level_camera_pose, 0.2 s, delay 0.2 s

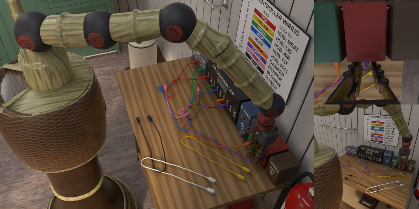R 349 1028 728, 0 100 0, 31 0 -95, 22. Base. Camera 1088, -2 71 70, 100 3 0
R587757432500600500531500405022 B500500500

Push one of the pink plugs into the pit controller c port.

R587756432500600500531500405022
